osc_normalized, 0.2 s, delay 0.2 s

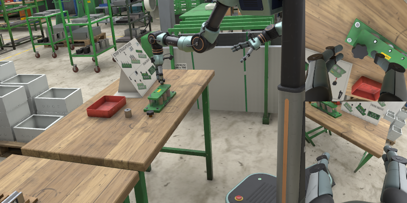R 366 -247 141, 62 61 -50, 77 -58 25, 126, tips 0 -75 146, 12 74 147, -12 74 147. L 560 240 104, 0 0 -100, -76 65 0, 68, tips 0 45 145, 12 -40 146, -12 -40 146. Base. Camera -791 1574 722, 68 -63 -37, -71 -70 -11

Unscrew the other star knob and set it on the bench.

[0.006, 0.001, -0.002, 0.000, 0.000, 0.000, -1.00, 0.000, 0.000, 0.000, 0.000, 0.000, 0.000, 0.000, 0.000, 0.000, 0.001, 0.001, -0.003, 0.000, 0.000, 0.000, -0.03, 0.000, 0.000, 0.000, 0.000, 0.000, 0.000, 0.000, 0.000, 0.000, 0.000, 0.000, 0.000]
